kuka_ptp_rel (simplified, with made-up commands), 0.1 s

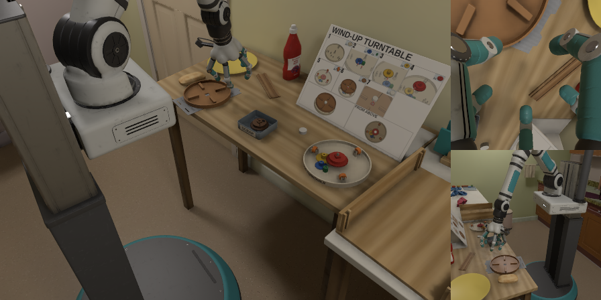R joints -28 40 115 -2 7 54, 539 250 101, 27 14 -95, 88 -43 19, 89, tips 0 -53 146, 50 -16 146, 31 42 146, -31 42 147, -50 -16 147. Torso joints 706. Camera -94 -761 773, 38 66 -65, 84 -54 -7

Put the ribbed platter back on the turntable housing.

PTP_REL {A1 -1.54, A2 3.68, A3 -5.92, A4 0.60, A5 6.58, A6 -2.83}
GRIP(89.2)
